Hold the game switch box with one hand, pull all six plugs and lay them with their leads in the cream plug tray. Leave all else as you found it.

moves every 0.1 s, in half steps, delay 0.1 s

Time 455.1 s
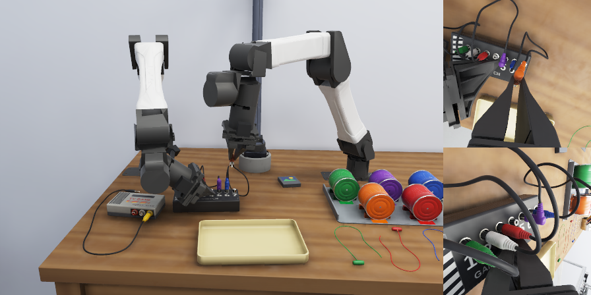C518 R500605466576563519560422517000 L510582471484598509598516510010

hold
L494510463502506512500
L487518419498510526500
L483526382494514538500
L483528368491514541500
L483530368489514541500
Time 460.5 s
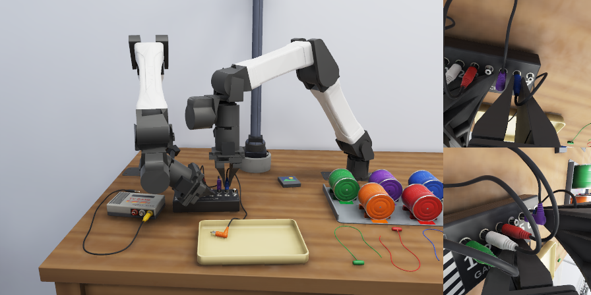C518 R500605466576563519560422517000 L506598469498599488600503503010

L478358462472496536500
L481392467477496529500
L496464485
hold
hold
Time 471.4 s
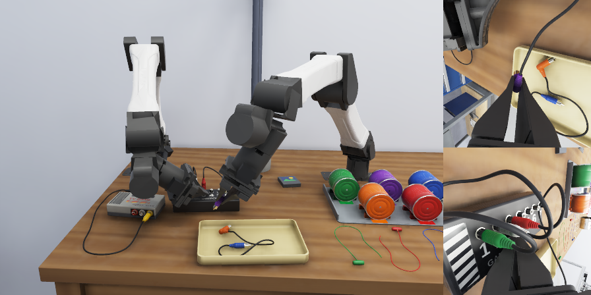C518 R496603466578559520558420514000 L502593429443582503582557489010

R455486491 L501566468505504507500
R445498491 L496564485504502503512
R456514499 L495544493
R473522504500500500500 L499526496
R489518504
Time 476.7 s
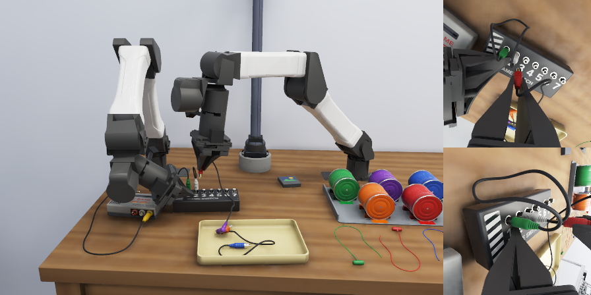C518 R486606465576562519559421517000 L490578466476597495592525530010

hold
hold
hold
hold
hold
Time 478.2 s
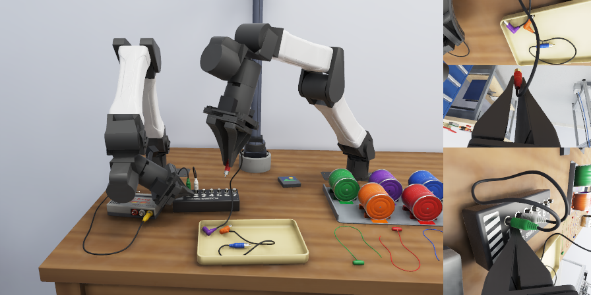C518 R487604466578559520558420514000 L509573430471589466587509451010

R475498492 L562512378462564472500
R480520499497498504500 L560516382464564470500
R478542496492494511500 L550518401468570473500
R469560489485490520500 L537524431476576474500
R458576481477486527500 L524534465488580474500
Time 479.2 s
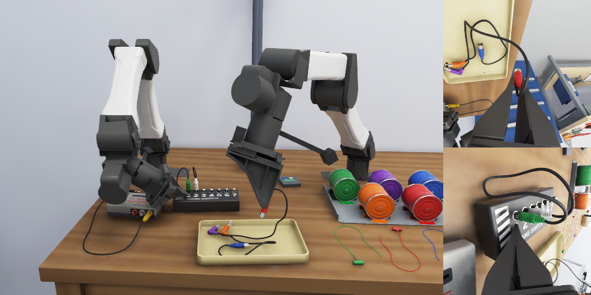C518 R483605464576562519559421517000 L523583406465591476489470405010

R383676436445464576500 L492564537512554478500
L484574546517534481500
L475572553517516484500
L471568554518508487500
L471568554518504487500
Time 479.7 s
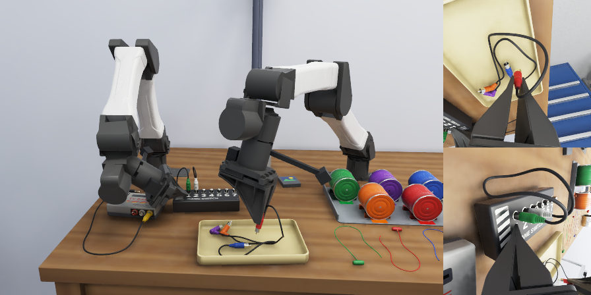C518 R483606464576562519559422518000 L519597415474596495457484411010

L476566551518500487515
L482550536512500490500
L491526519507500495500
hold
hold
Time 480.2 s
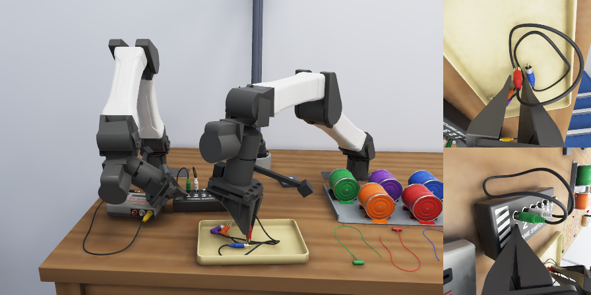C518 R483606464576562519559421518000 L516604421479598502456492411025

hold
hold
hold
hold
hold
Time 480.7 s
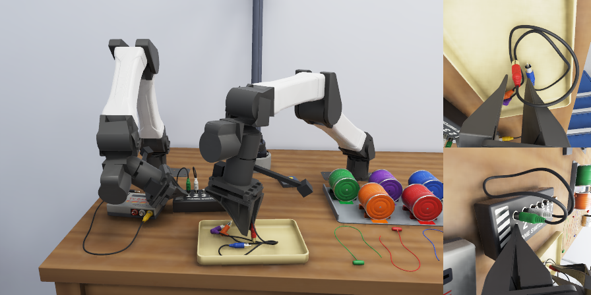C518 R483606464576562519559421518000 L516604421479598502455492411025

L501468506499490504500
L502428511497476508500
L490408525500452512500
L480412533504430515500
L470434546510416516500
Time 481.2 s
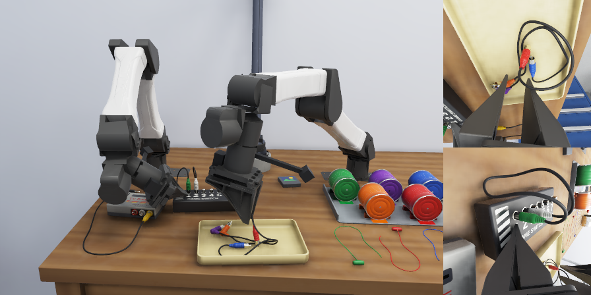C518 R483606464576562519559421518000 L516597423477597499472492404025

L465458553516410515490
L461476554518408513500
L461488554523406510500
L461494556523408508500
L461496554523408508500
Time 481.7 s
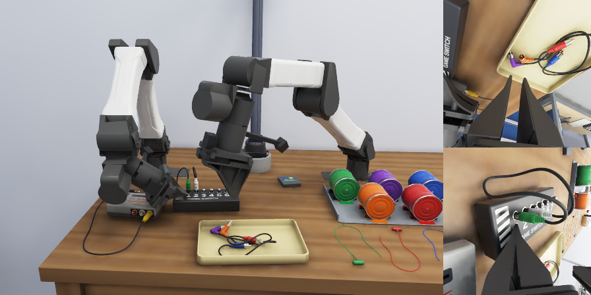C518 R483606464576562519559421518000 L508590435471595493538505408015

L459498554523408506500
L459500554526408504500
L459502554526408504500
L459502554526408502510
L459504552528410501500
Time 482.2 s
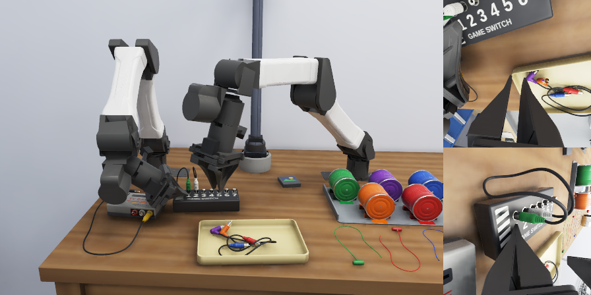C518 R483606464576562519559421518000 L500591446473596492587521455016

L457508552529410499491
L459508552529414497500
L462514557530418493500
L469518554525438486500
L476520549519460483500
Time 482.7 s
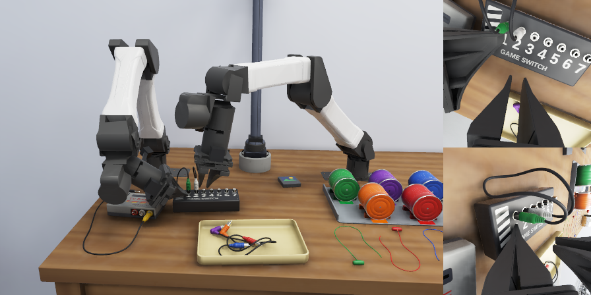C518 R483606464576562519559421518000 L492594458480598499596520521015

L484518534512480486500
hold
hold
L500506502
L499506504
L495512515
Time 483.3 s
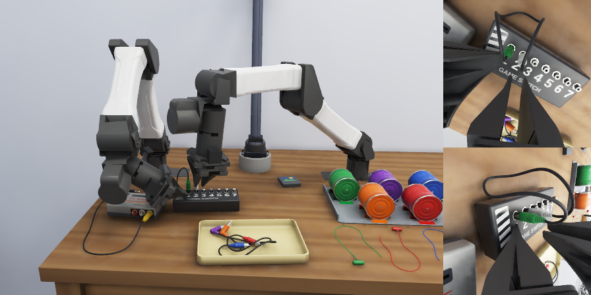C518 R483606464576562519559421518000 L489596463486599504593512534015

L492518525
L490518535501500494500
L488510537503500492500
L490502525
L494504511501500496485
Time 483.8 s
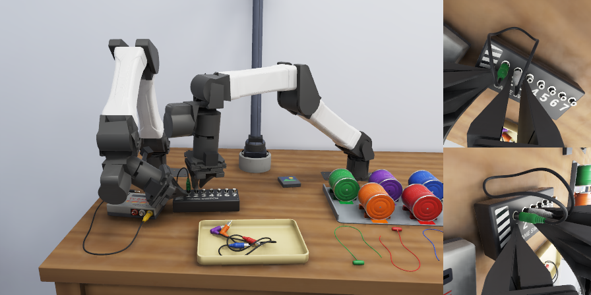C518 R483606464576562519559421518000 L487599469489599505594508534015

L497506504
hold
hold
L495500505500500502500
L489480508501500508500
L482456511501500516500
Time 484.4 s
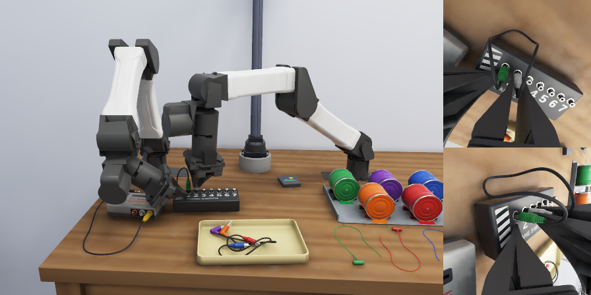C518 R483606464576562519559421518000 L487599469490599505594508534010

L473430514502500525500
L467402517503502533500
L461374518502502541500
L455348515498502548500
L457330501494500552500
L461316490487498555500
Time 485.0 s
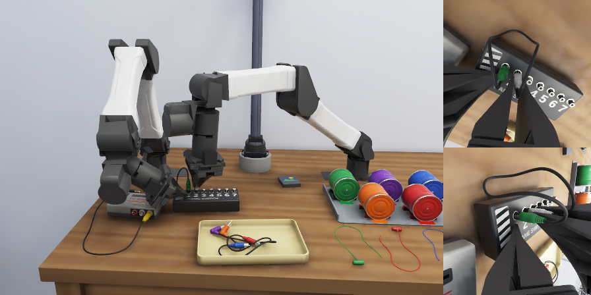C518 R483606464576562519559421518000 L487597468488599504593509535010

L461314488
L461318490487498555500
hold
hold
hold
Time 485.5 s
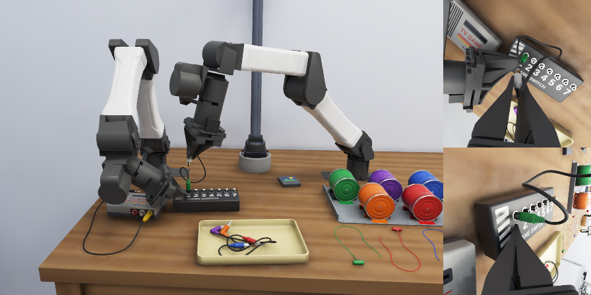C518 R483606464576562519559421518000 L484575467468595497589531534010

hold
hold
hold
R397654447451468565500 L519534458500510500500
R414632458459472556500 L543550424494524499500
R430610466466476545500 L563564397488534498500
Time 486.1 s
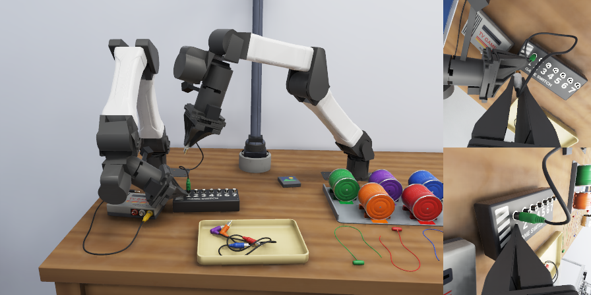C518 R483606464577562519559421517000 L484574464464593497589535530010

R445588477472480536500 L570556392486536500500
R460566485479486527500 L569552398484538501500
R475542494487490518500 L568554404484538501500
R488516500495496507500 L568562406486538502500
R497494506502500500500 L564570407486536500500
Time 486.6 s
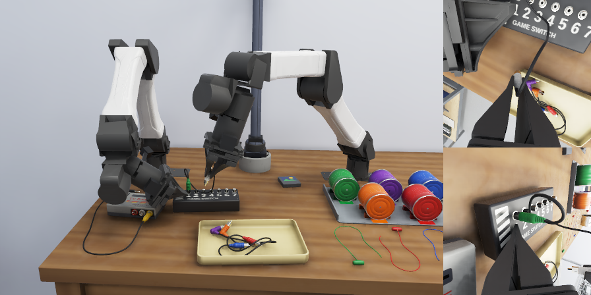C518 R483605464577561519558421517000 L497585444464593496593536504010

R489484506502500500500 L549578421490528498500
R477482506500500500500 L532580440494520499500
R475494504 L514576464
R481514503495498503500 L503568480498506500512
R478536496488494510500 L499548492
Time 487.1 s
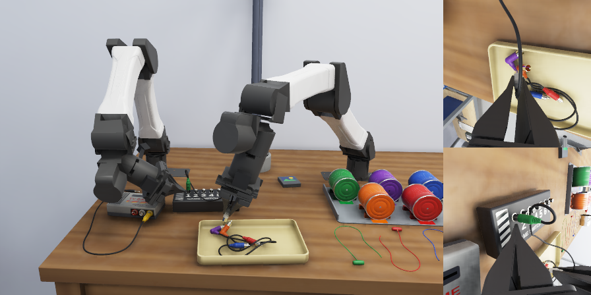C518 R481602466578559520557419514000 L506600429464593496592535484010

R473550490485490518500 L501528492
R475546490487490516500
hold
hold
hold
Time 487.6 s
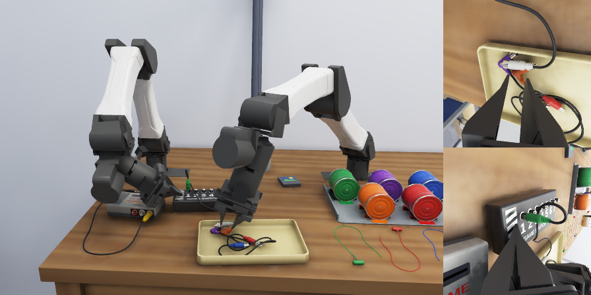C518 R479605466577561519559421517000 L506605428463593496592535482022

hold
hold
hold
hold
hold
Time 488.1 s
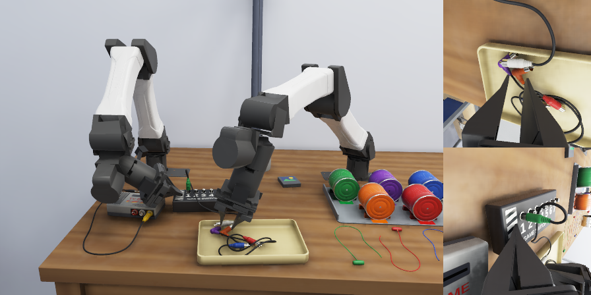C518 R480605466577561519559421517000 L506605428463593496592535482022

R462566482480486525500 L506468499499496496500
R448590473472480534500 L508430503497490493500
R431612465465476543500 L491412521493484491500
R416632454457472552500 L464422549491484491496
R402650444449468563500 L439448579491484491500
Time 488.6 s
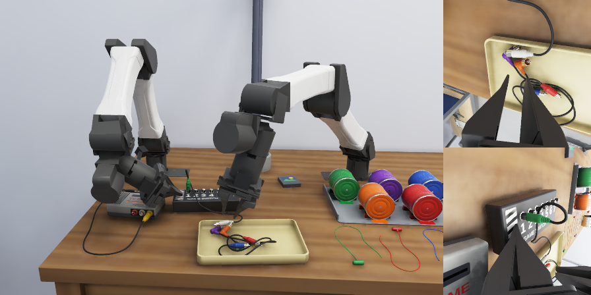C518 R479605465576562519559421518000 L507597429467594493594532487022

R387666433444464570500 L424468595491486491500
R385668433442464572500 L417486598491486492504
R385668433 L420496596491484492500
L426508591493484493497
L437522587493486491500
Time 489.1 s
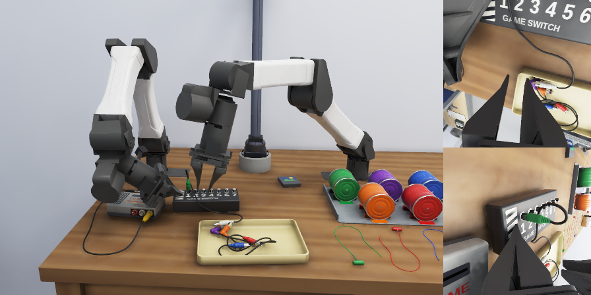C518 R479606465576563518560422519000 L491591447475595484597525495022

L459534576498488489500
L480538564500492488500
L493532541
L499524520501498492500
hold
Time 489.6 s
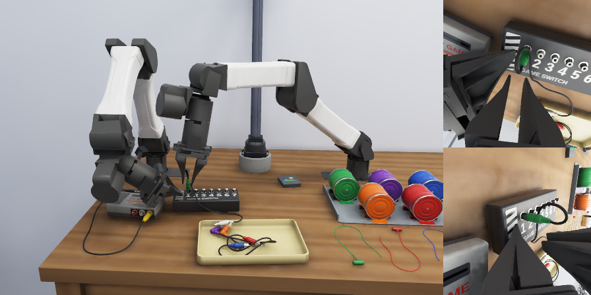C518 R479606465576563518560422519000 L483595462481596480598520502018

hold
L500508510501500496500
L500514522503500492500
L501518533504500488500
L499520534504500488500
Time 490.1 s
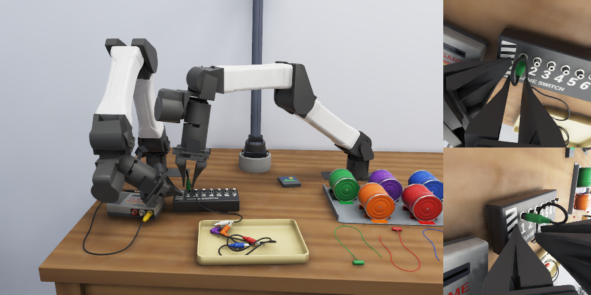C518 R479606465576562518560422519000 L483597464484597481599516503018

L500514526504500490500
L500510514501500494482
hold
hold
hold
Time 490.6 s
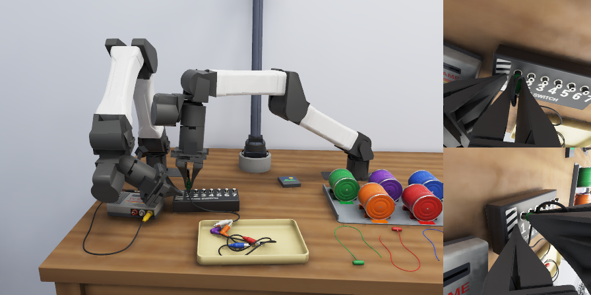C518 R479606465576562518560422519000 L482599469489598483599511503010

L499500504500500500500
L492478501499500508500
L484454497495500515500
L474426498494500525500
L466400497491500533500
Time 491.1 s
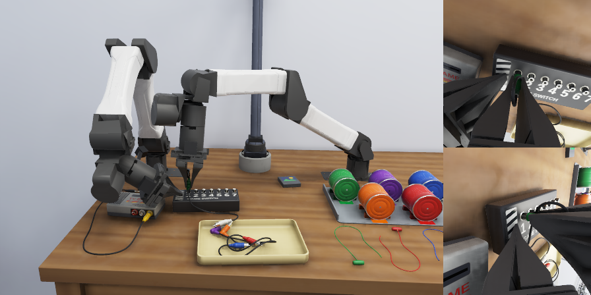C518 R479606465576562518560422519000 L482599468489598483599512503010

L461370494487500541500
L458342481482496548500
L463320466476494551500
L467304452469492554500
L467300452469492554500
hold
L467300454
hold
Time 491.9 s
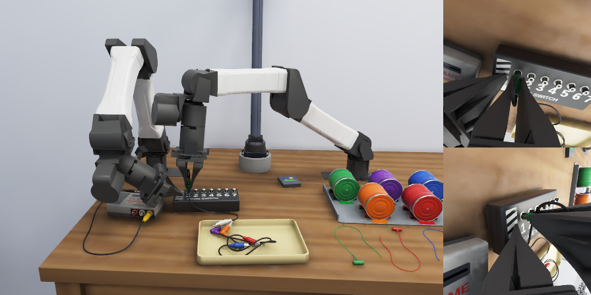C518 R479606465576562518560422519000 L483598467488598482599513504010

hold
L459282467472494562500
L451264476475498569500
L451262478475498569500
L451262478
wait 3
L451306490483500558500
L455350503488502547500
L465392502492500535500
L477432502495500521500
L491470505499500508500
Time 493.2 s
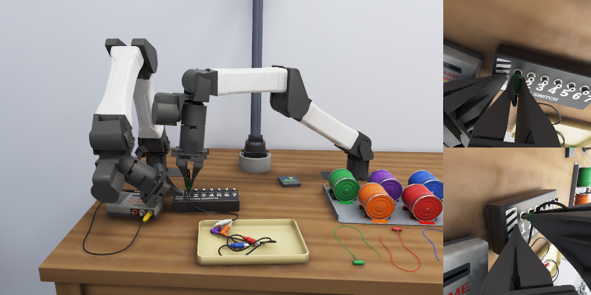C518 R479606465576562518560422519000 L482598469488598483599513503010

L501500506500500498511
L503504507503500496500
L501504506
hold
L501516506503502496500
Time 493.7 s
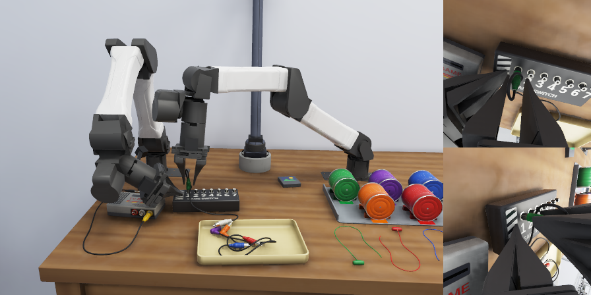C518 R479606465576562518560422519000 L483598469488598482599512503021

L501514504498514498500
L499510504492528501500
L500506500488538502500
L498498498487542504500
L498494498485544504500
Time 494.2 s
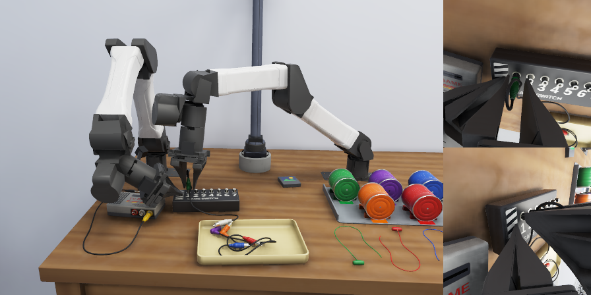C518 R479606465576562518560422519000 L483600469486597480598512487021

L498494498486544502500
L500494500486544502500
L500496500484544499500
L500496500484544497500
L500496502484546497500
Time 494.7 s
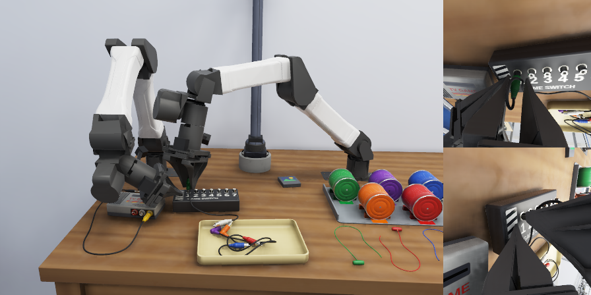C518 R479606465576562518560422519000 L482600468478594476589510455021

L500496502484546497500
L502496500484542497500
L500494500490530498500
hold
L499496504
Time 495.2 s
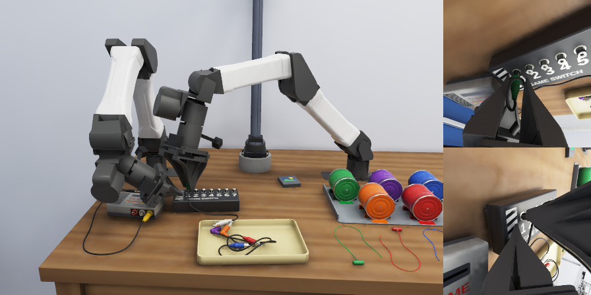C518 R479606465576562518560422519000 L482600468473593475573503432021

hold
hold
L501488506
L502484511
hold
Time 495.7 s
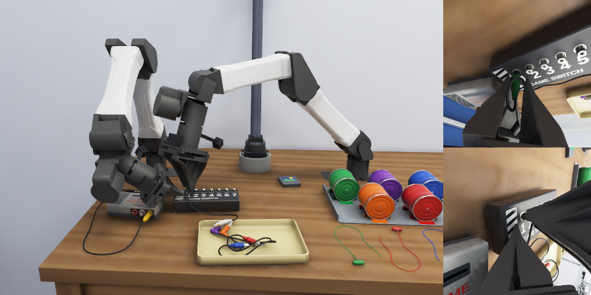C518 R479606465576562518560422519000 L482599468472593474572503431021

L503492507500502500490
L503496505500502500490
L501496504500500500494
L501496504500500500494
L501496506500500500495
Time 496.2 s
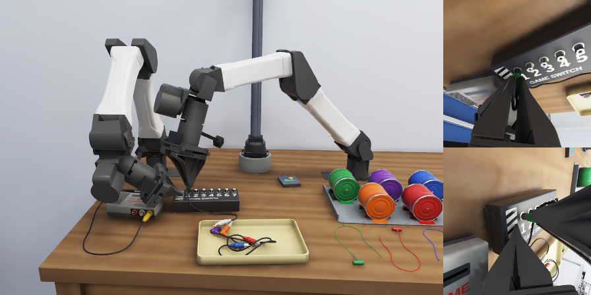C518 R479606465576562518560422519000 L482598469472592474572502431010

L501496506500500500495
L499492504500500502495
L492466499497500508500
L485448495496500514500
L482444497494500515500
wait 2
L492472499499500508510
L499492504502502502505
L499494508500510502500
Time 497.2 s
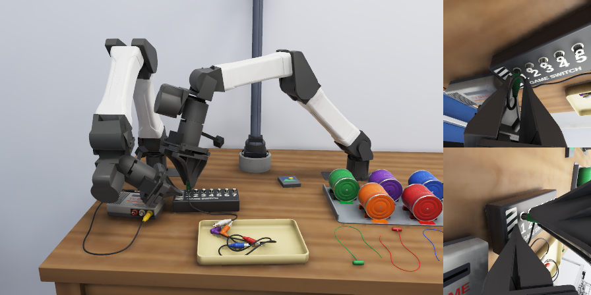C518 R479606465576562518560422519000 L483598468472592474572502431020

L499494504495516505500
L502498500495520507500
L504506503495522505500
hold
L502502500498508502493
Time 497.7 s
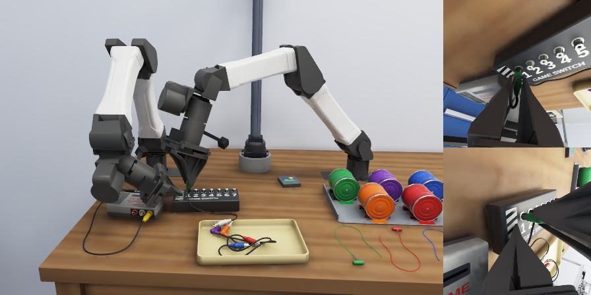C518 R479606465576562518560422519000 L482598469465590475563503423015

L502496500500504502493
L500494502500504502495
L499494506500502500495
L498486502500502502495
L485452492494500513500
L470412485488500524500
L461374476484498536500
L452340472479498545500
L449316467474498550500
L449296461471496556500
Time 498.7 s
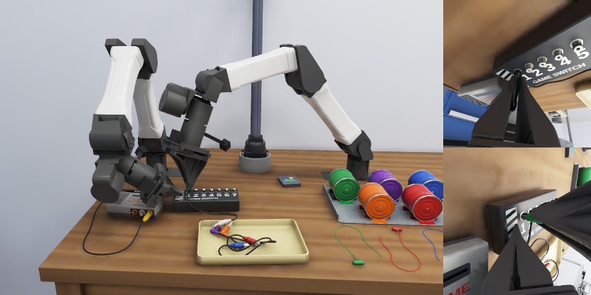C518 R479606465576562518560422519000 L483598468464590474562502422010

L450282458468496558500
L451276454466494559500
L456316456
hold
hold
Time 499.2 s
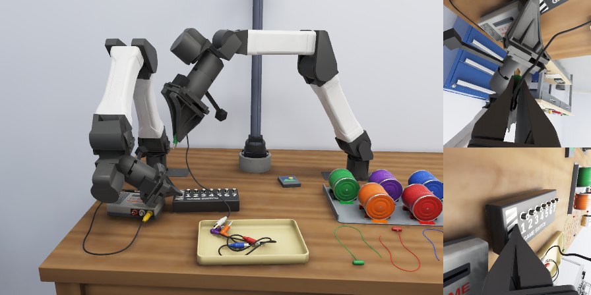C518 R479606465576562518560422519000 L477564463441571461562509422010

hold
hold
hold
L501528492499498494500
hold
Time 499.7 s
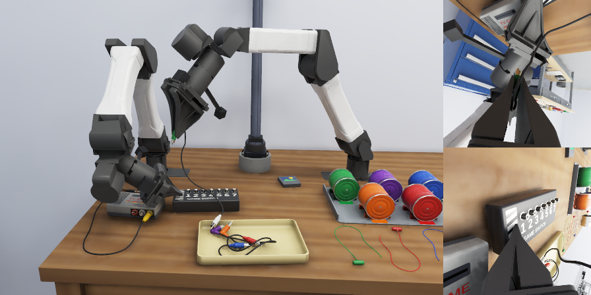C518 R479606465576562518560422519000 L476566463442571461562509422010

hold
hold
hold
hold
hold
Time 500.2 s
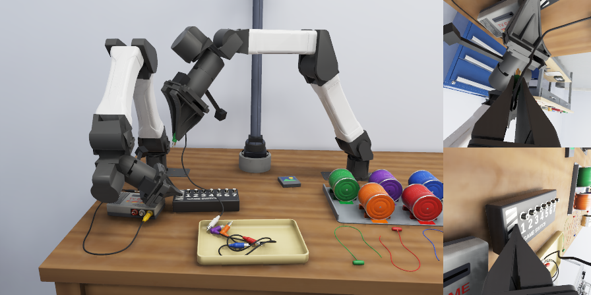C518 R479606465576562518560422519000 L477566462442572461563508423010

hold
hold
hold
hold
hold
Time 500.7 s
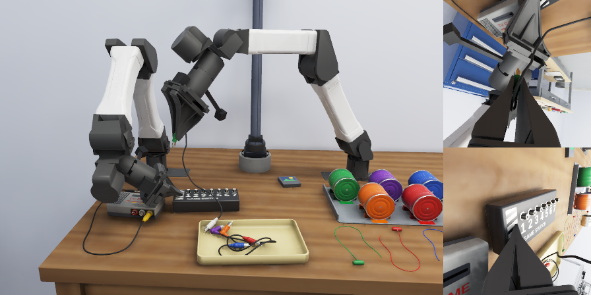C518 R479606465576562518560422519000 L477566462442572461563508423010

R400650441451468563500 L524506461515474505500
R417630452459472552500 L552496429531448511500
R431610463467476543500 L575486401544430517500
R446590473474480534500 L582470392545424521500
R460568481482486525500 L580454393545422525500
R473546490490490515500 L577448399544424527500
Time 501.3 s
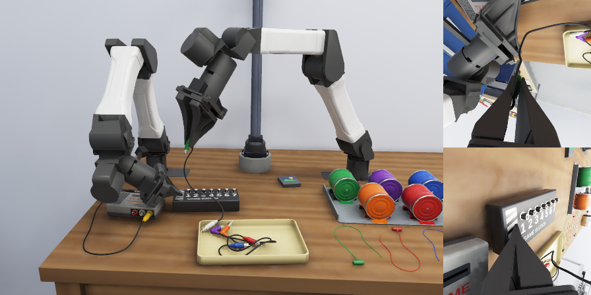C518 R479605465577562518559421518000 L487567449451577459583527452010

R488520496499496506500 L579454399542426527500
R498494502504500501500 L581466398539430522500
R488474496503502507500 L584476396528442517500
R478456488501504516500 L584480394513458508500
R464444482496506528500 L584480396494474501500
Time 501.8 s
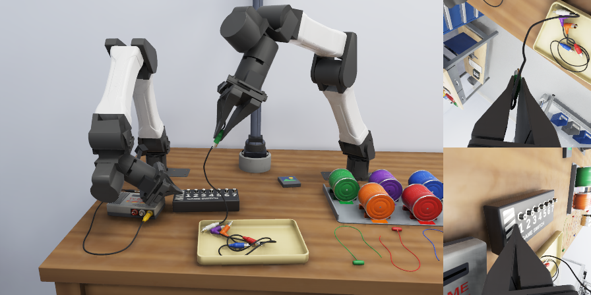C518 R479602466577561519559421514000 L506557425460580456586550512010

R456438481492506535540 L582478396481488495500
R452440482492508539540 L583486402473494490500
R450442484493510541540 L575500411474494486500
R448442485491510541540 L544540456492486485500
R445440489489510541526 L507574507514478486500
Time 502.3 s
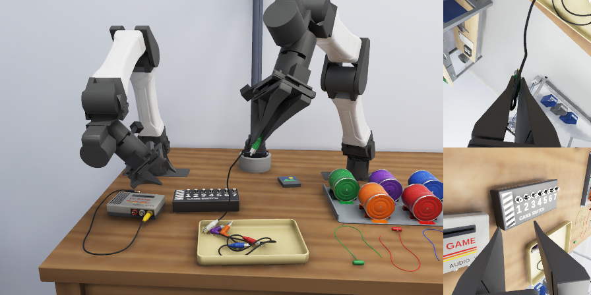C518 R471591462562578513576437514049 L521554406467576443587548514010

R444440493485510540500 L487598542530470489500
R446444497482510536500 L474600559534468491500
R462462500486508526500 L470606562536468490500
L470614558536470490500
R492492501 L483618542530478489500
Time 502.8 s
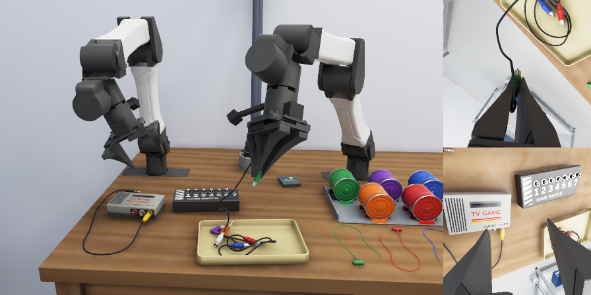C518 R460580461539592501591461513075 L519572412484587453585536538010

L498616522522484489500
L512604504513492492500
L513594496
L518592489505498497500
L524590488505498497515
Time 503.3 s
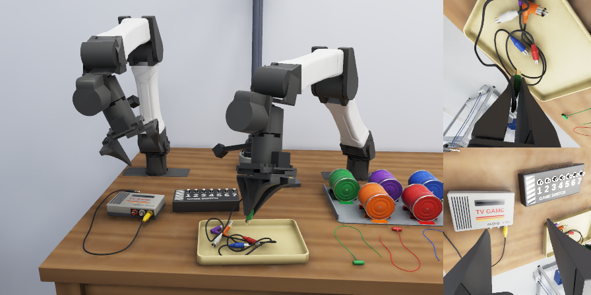C518 R460580461538593500592463513075 L518594417493594466582525551010

L520562491
hold
hold
hold
hold
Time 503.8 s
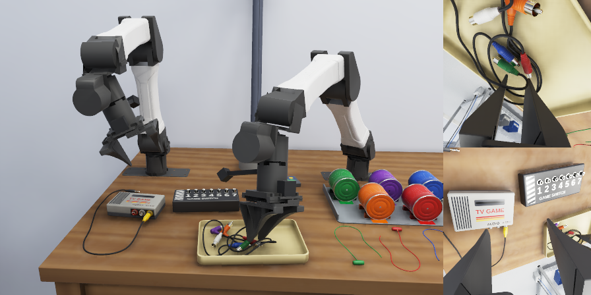C518 R460580461538593500592463513075 L521606415494594467582523553025

hold
hold
hold
hold
hold
